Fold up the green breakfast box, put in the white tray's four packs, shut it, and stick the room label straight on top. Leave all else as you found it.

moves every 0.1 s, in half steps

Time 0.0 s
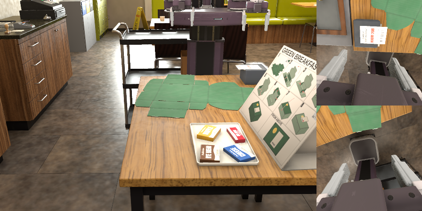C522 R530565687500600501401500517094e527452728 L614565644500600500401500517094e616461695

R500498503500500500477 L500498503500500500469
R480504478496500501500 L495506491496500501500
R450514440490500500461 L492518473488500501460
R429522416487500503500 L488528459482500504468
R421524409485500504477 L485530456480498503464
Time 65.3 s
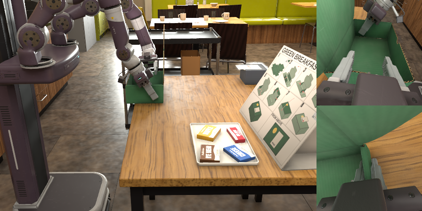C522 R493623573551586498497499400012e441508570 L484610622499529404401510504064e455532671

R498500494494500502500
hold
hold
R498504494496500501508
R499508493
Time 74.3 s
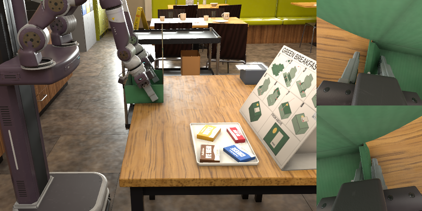C522 R492625573548588497498497400013e441509570 L495621631551586503498504400034e439508637

L494512515512500503500
L495512519511498501466
hold
L496510518
L497508510503498500500
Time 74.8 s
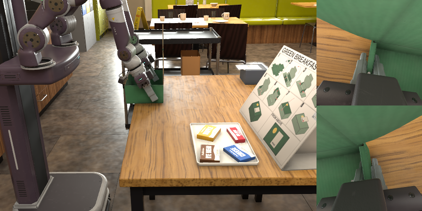C522 R492625572548588496498497400013e442509570 L495621633550586505498507400015e440508637

L497506505497498500500
L497504505494498499500
L497504505493498501500
L498504507498498501500
L496504508507498499500
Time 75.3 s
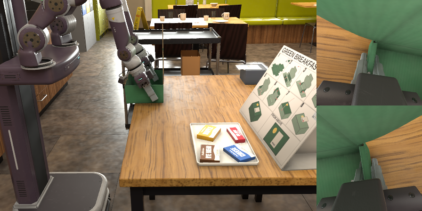C522 R493625572548588496498497400013e442509570 L495621632551586499498501400013e438508639

L496506508508498501500
hold
hold
L496506508506498501508
L496510508
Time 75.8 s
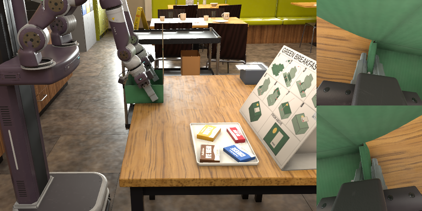C522 R492625572548588496498497400013e442509570 L495621632550586502498503400015e439508639

L496516508
L497520505502498499508
L498522507
L498518507
L498516507
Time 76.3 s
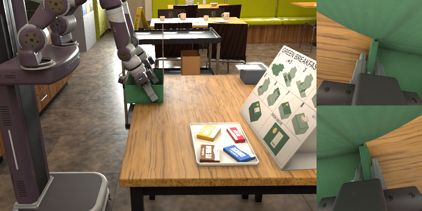C522 R492625572548588496498497400013e442509570 L495624632550586502499504400016e440510638

L497520505
L498522507
L498522507
L498522507
L498524507
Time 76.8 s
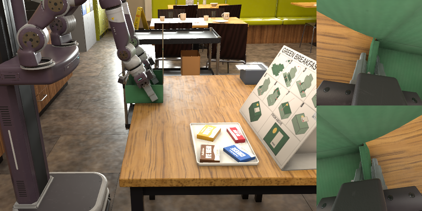C522 R492625572548588496498497400013e442509570 L495625632549587502499503400016e441511638

hold
L499526506502500496500
hold
hold
L501524507
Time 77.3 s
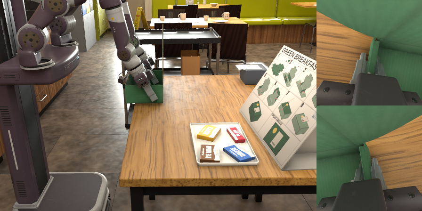C522 R492625572548588496498497400013e442509570 L495625632548587502498503400016e441511638

R503498498498500494510 L501516507501500494510
R503498498499500493508 L501498507497500492505
R502492499501498489500 L501480507496502488500
R500476500502498483500 L501466504498502478500
R497468500500500477500 L500460500499502473500
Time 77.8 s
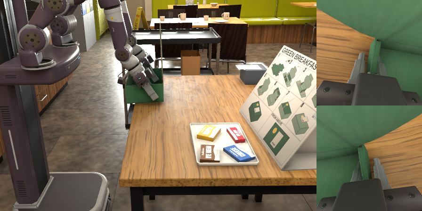C522 R493622572555583498498499400022e440508569 L495621633556583500498502400021e438509639

R496468498499500476500 L499464498499500473500
R497476500498500478500 L499476498500500477500
R500488500500500487500 L500488500500500487500
hold
hold
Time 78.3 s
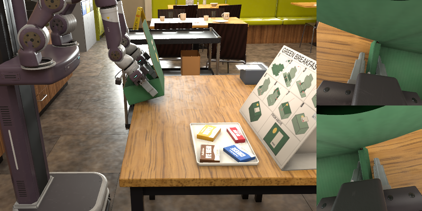C522 R493618572565576497498499400021e438507570 L495617633566576500498501400021e435508639

R497500500500500500478 L498498501499500498479
hold
hold
hold
R507500492 L508498504
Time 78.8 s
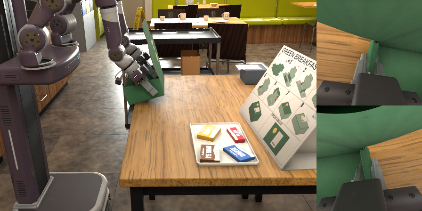C522 R493618573565576498498499400013e438507570 L495617632566575499497501400013e435508639

R530500489 L531498504
R550500489 L552498502
R560502486 L564500501502498499500
R556502487 L560500502
R530502489 L532500505
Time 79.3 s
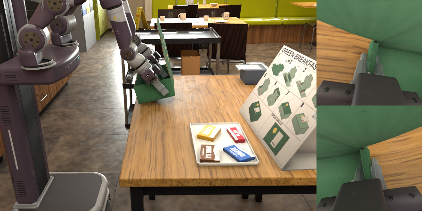C522 R505618572563577498498499400013e441509568 L507617631564577498497501400013e439510639

hold
L501498507501498494500
hold
hold
B502499500
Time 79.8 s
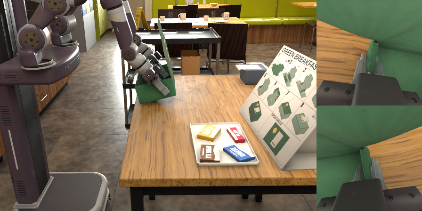C522 R506618571564577498498499400013e442509568 L508616631565576498497501400013e440511639

B509497500
B521493500
B534489500
B545485500
B553483500
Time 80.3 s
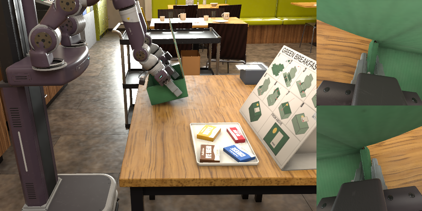C522 R518617567565576498498499400013e455509564 L520616626565576498497500400013e453511634

B558481501
B559480501
B558481500
B555482500
B549484500
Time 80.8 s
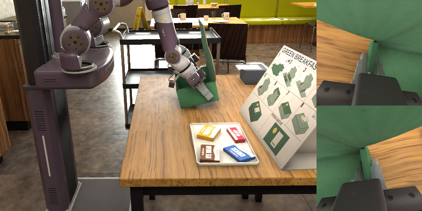C522 R552618555564577498498499400013e485509553 L554617615565576498497500400013e483511624

B539487500
B527491500
B514495500
hold
hold
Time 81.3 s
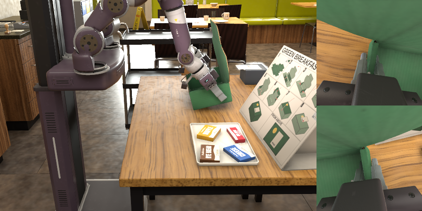C522 R561617552565576498498499400013e497509549 L563616611565576498497501400013e495510619

hold
hold
R502502499501500502500 L502502499501500502500
R504508502501500507500 L503508498501500507500
R507516502500500516500 L506516498501500514500
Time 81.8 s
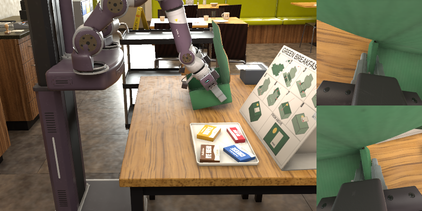C522 R562619552561579498497499400013e498510548 L563618611562579499497501400013e495511619

R508520504500500520500 L508520497500500520500
R507522505500500520500 L508520497500500520500
R504520502500500520500 L506520498500500520500
R502518503501498517500 L503516495501500517500
R501514504500498513500 L502512496500500513500
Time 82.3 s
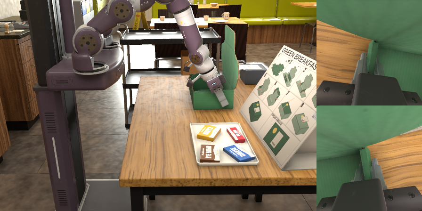C522 R563625552546589498497499400013e502512548 L565623611547588499497501400013e502512619

R499510506500498510500 L499510496500500510500
R501504507 L499504496499500506500
hold
hold
hold
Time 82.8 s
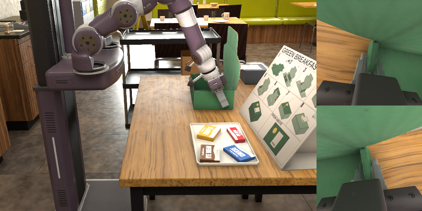C522 R563625552543590498497499400013e503513548 L566624611544590499496501400013e505513619

R498500504501498502521 L497500500498500501521
R498490501503500500500 L498492504
R490462500504498499500 L485464507
R474434500509496498500 L468432505
R467426500510496500500 L461422502
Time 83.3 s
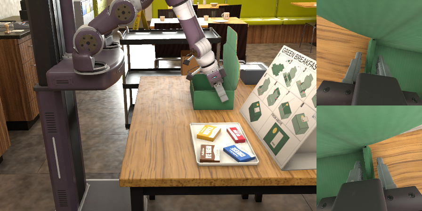C522 R561616552544590502498504400034e500507547 L563614612545589498496500400034e501506620

R474454500507496499500e472464487 L473450501e470464503
R489486499 L490484500e486492501
L496504501e491510502
R499498498500500500500 Le496504501
hold
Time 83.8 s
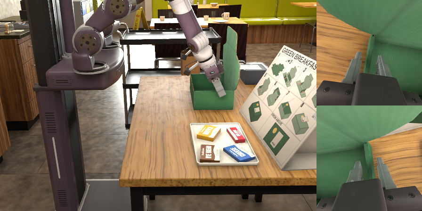C522 R559612552543590505499506400034e496502545 L561610612544590498496500400034e497501621

hold
R497500500
R493492498500500503500 L495490504499498498500
R485478494498500504500 L490476510496494495500
R478466492498500507500e475476494 L483464514495494491500e466480514
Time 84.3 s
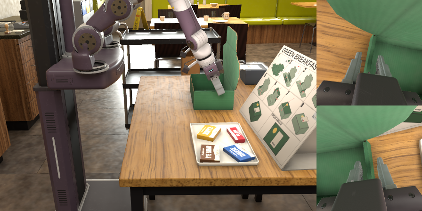C522 R558609551543590505499506400034e495499545 L560607613545589498499498400034e496499621

R474462493e471476495 L478462514495494487500e453484514
R473464491497502510517 L476466514495492487503
R475470487494502515500e480480498 L481468515493492485500
R479484483492502516500 L484482518490490485500
R475494471491502517500 L482494522490490487500
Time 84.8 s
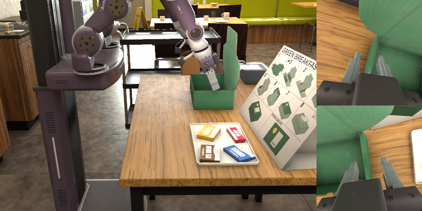C522 R551603548535593503499504400051e489494543 L557599617556583496505492400037e481498626

R479488473494502515500 L487488523492490486500
R477496477497500515500e501500494 L489490521492490486500e450526514
R476496479498500514500e501500494 L488488520492488486500e451526513
R476496479498500514500e501500494 L489488521492488486500e450526511
R476496476498498514510 L489486524493488485503e460516511
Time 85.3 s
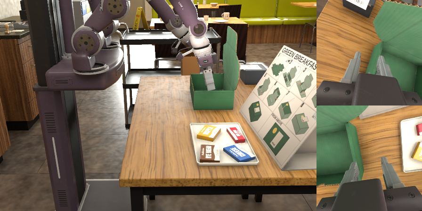C522 R545602542522597501499501400051e487493540 L555596623567574496513483402039e466505630

R476498466495490514500 L487480535488484479500e473498511
R475504451497482515500e504500489 L485474542482478471500e490478513
R474506444497476515504e507508469 L482470542478476466500e499472511
R481510434497464512500 L485476532485482474500e497486510
R490512419497446505505 L492486516e499496506
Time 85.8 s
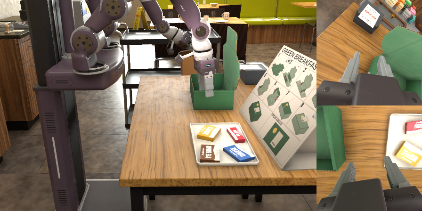C522 R540604528510599502523500403070e488494533 L551589632583556499523465409040e462501633

R496514411497434500500 Le504498502
R497516408499430498505 L498500501
R497514408500428497500
R494516408503428498503
R494526418503436498500
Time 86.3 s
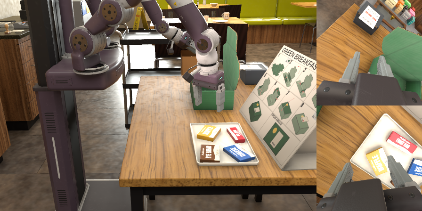C522 R539608504508599511577501436078e490499517 L551589632583556499523465409040e462501633

R495542432500448497500
R497538457499466498500
R499520483499486498500 L498500501499500498500
hold
hold
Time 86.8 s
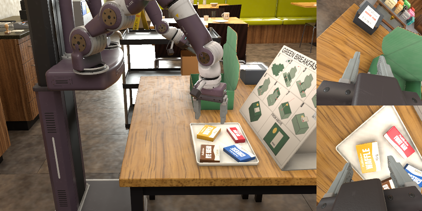C522 R539615496506599513588501453078e493506509 L551590632583556499523465409040e462501633

R498496501
hold
hold
R497496500 L500496503
R496494501
L498498504
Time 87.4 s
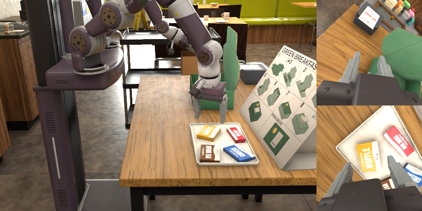C522 R539614496506599513588500453078e493506509 L551589632583556499523465409040e462501633

hold
hold
R499524498
R498548497
R498554497
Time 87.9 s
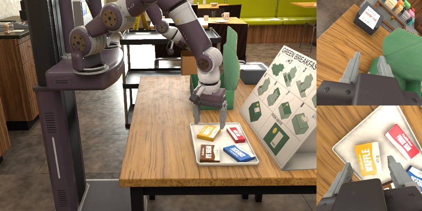C522 R539621495506599513588501453078e495509508 L551589632583556499523465409040e462501633

R497544500 L500498500
R497538502
R498532501
R498518501
hold
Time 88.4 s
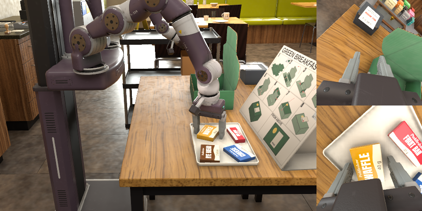C522 R539629495506599513588500453078e498515506 L551589632583556499523465409040e463501633

R498502501499500498497
R498502501500498500472
hold
hold
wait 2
R500502500499502498490
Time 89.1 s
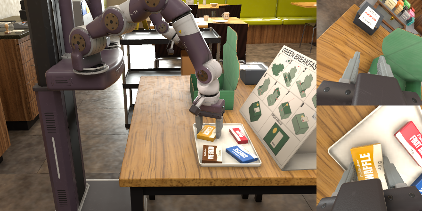C522 R539629495506599512589501453057e498516506 L551589632583556499523465409040e463501633

hold
R500502500500500500500
hold
R498502501
R498480504
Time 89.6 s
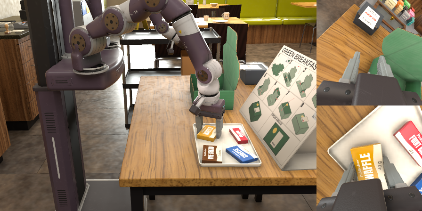C522 R539628495506599513588501453057e498516506 L552589632583556499523465409040e463501633

R500440510
R504406525500506500500
R507398548500514500500
R509414577500528500500
R512438603501546502500
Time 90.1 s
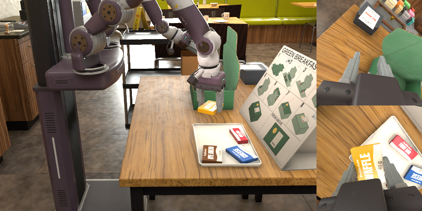C522 R541608508509599510580499440057e492501516 L551589632583556499523465409040e463501633

R514456621503558500500
R514464629503564500500
R516468630503564500500
R516474630503564500500
R518482630503564500500
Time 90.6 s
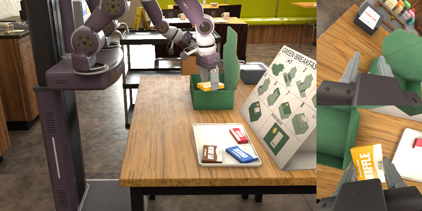C522 R546600540513599504534499406057e489494536 L551589632583556499523465409040e463501633

R520492632503562500500
R521500634503554500500
R518506633502542499500
R515512633502526499500
R512518633
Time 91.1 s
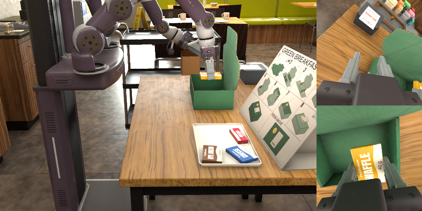C522 R551602575513599498497499400057e492499556 L552589633583556499523465409040e463501633

R509532622
R506550602
R504574570503502498500
R502594539
R500594516502500499500
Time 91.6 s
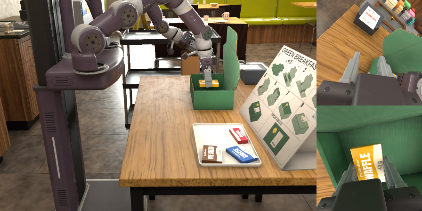C522 R553620595513599499496499400057e498515571 L552589633583556499523465409040e463501633

R498576504
R497548500
R497522500
hold
hold
hold
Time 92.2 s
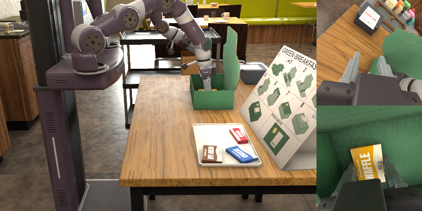C522 R553629595514599499496500400057e501523573 L552589633583556499523465409040e463501633

hold
hold
R498498497
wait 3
R499498498500500500515
hold
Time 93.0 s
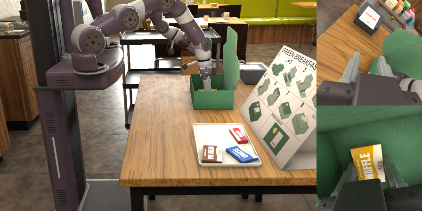C522 R553629595514599499496500400071e501523572 L552589633583556499523465409040e463501633

hold
hold
R498466497
R498410494
R496382475502504499500
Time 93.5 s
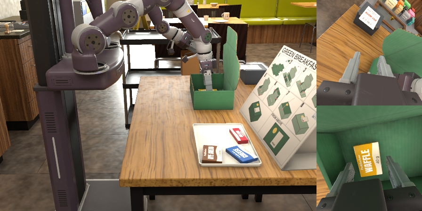C522 R553617594514599500496500400072e498517571 L552589633583556499523465409040e463501633

R493398439500510500500
R491432398497518500500
R490458368497526500500
R488476352498536497503
R486486346496548495500
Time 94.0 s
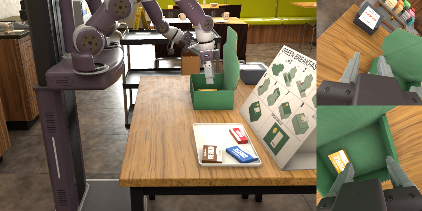C522 R550604564516599495473500404075e492500555 L552589632583556499523465409040e463501633

R487492345493556495503
R490496345493560495500
R497500344495554497500
R505504344495542497500
R510508345495534497500
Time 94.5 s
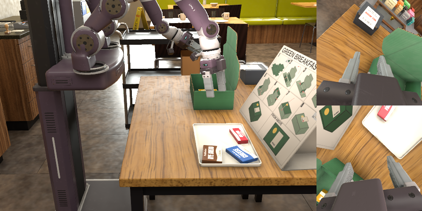C522 R550604524515598485434499425076e492498537 L552589632583556499523465409040e463501633

R513510348495530497500
R513510348496528498500
R514510346498528497500
R514510346496528495500
R513510348495528497500
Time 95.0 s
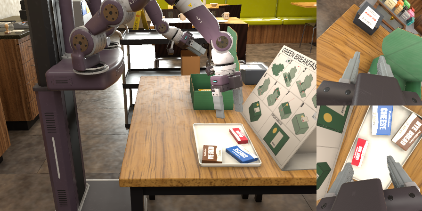C522 R554607489513597481418500442076e496506517 L552589632583556499523465409040e463501633

R513518358495526497500
R511536377495524497500
R505538412496516498500
R502520458
R500502490498502497500
